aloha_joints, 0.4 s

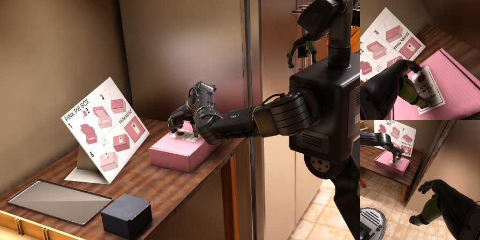R joints 50 101 -30 125 109 -67 27, 345 -329 316, -12 26 -96, 99 15 -8, 76, tips 15 1 124, 24 92 126, 7 92 125, -10 40 66, -22 39 59. L joints 66 2 -65 54 24 -73 61, 662 22 88, 3 1 -100, -98 -20 -3, 87, tips 15 6 123, 25 -95 125, 6 -95 124, -10 -40 66, -21 -39 60. Torso joints 435. Base. Camera -688 1311 992, 66 -62 -41, -71 -70 -9
[1.156, 0.038, -1.139, 0.943, 0.416, -1.281, 1.069, 0.90, 0.015, 0.006, 0.123, 0.025, -0.095, 0.125, 0.006, -0.095, 0.124, -0.010, -0.040, 0.066, -0.021, -0.039, 0.060, 0.866, 1.770, -0.515, 2.187, 1.900, -1.168, 0.471, 0.79, 0.015, 0.001, 0.124, 0.024, 0.092, 0.126, 0.007, 0.092, 0.125, -0.010, 0.040, 0.066, -0.022, 0.039, 0.059, 0.435, 0.000, 0.000, 0.000]

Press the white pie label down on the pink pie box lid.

[1.151, 0.038, -1.140, 0.937, 0.418, -1.279, 1.068, 1.00, 0.015, 0.005, 0.125, 0.024, -0.098, 0.125, 0.006, -0.112, 0.122, -0.010, -0.041, 0.065, -0.021, -0.039, 0.059, 0.867, 1.771, -0.515, 2.188, 1.901, -1.167, 0.471, 0.79, 0.015, 0.001, 0.124, 0.024, 0.092, 0.126, 0.007, 0.092, 0.126, -0.010, 0.040, 0.066, -0.022, 0.039, 0.059, 0.434, 0.000, 0.000, 0.000]
